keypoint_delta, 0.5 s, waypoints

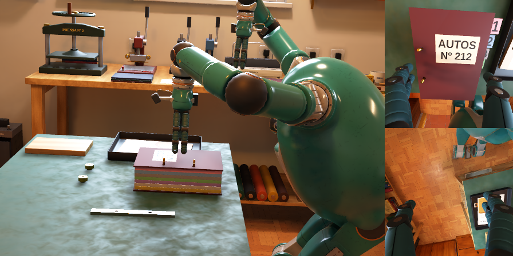R 189 257 1961, 0 100 0, -21 0 -98, 126, tips 0 -75 146, 12 74 147, -12 74 147. L -12 415 1460, 0 100 1, 1 -1 100, 126, tips 0 76 145, 12 -75 146, -12 -76 146. Base. Camera 538, 1 25 97, 100 -5 0

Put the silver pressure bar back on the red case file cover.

R500500500 L489500472497501479497499517t500486501i500515501m500513501 B500500500
